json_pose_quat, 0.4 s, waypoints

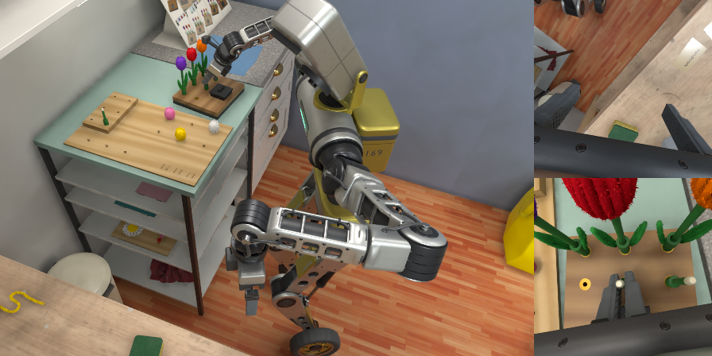R 365 -496 73, 48 -22 -85, -40 -92 1, 7. L 289 432 234, 0 0 -100, 0 100 0, 110. Base. Camera 342 889 1056, -11 -67 -74, -99 11 5
{"right": {"position": [0.365, -0.496, 0.073], "rotation": [0.061, 0.941, -0.197, 0.268], "gripper": 0.007}, "left": {"position": [0.289, 0.432, 0.234], "rotation": [0.001, -0.001, 1.000, 0.000], "gripper": 0.110}, "base": [0.000, 0.000, 0.000]}

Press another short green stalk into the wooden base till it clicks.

{"right": {"rotation": [0.054, 0.945, -0.192, 0.260], "gripper": 0.025}, "left": {"position": [0.291, 0.431, 0.235], "rotation": [0.001, -0.001, 1.000, 0.001]}, "base": [0.001, 0.000, 0.000]}
